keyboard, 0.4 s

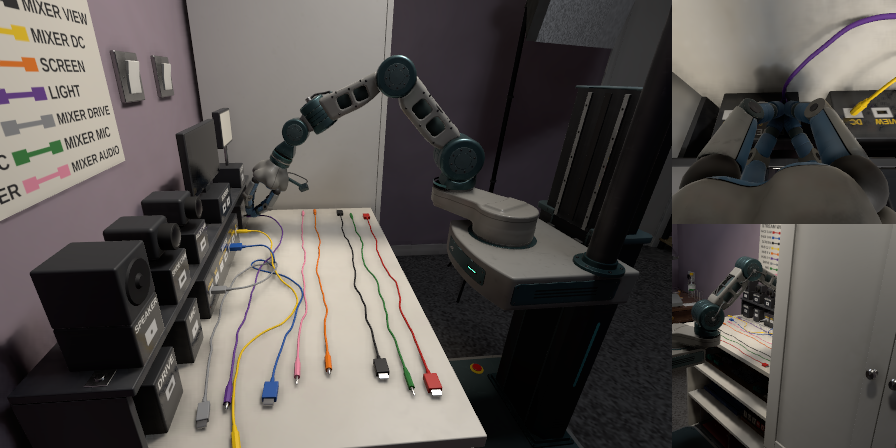R -241 363 935, -52 85 -2, -57 -37 -74, 1, tips 0 -11 159, 12 0 159, 0 8 158, -9 0 159. Base. Camera 430, 0 40 92, 100 -1 0

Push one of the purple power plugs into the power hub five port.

> a7 r1 s1 x1 thumb 0 5 -5 index -7 0 -9 middle 0 -7 -9 ring 7 0 -8
